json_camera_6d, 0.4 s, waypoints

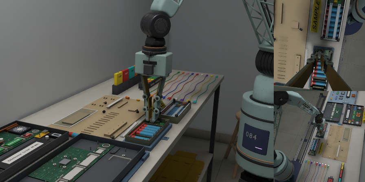R 57 91 1226, -2 96 27, 92 13 -38, 11. Base. Camera 1299, 2 -96 -28
{"arm": {"position": [0.057, 0.091, 1.226], "rotation": [0.401, -0.242, 0.884, 0.916, 0.130, -0.380], "gripper": 0.011}, "base": [0.000, 0.000, 0.000]}

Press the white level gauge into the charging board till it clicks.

{"arm": {"position": [0.057, 0.096, 1.228], "rotation": [0.400, -0.240, 0.885, 0.916, 0.130, -0.379], "gripper": 0.000}, "base": [0.000, 0.000, 0.000]}
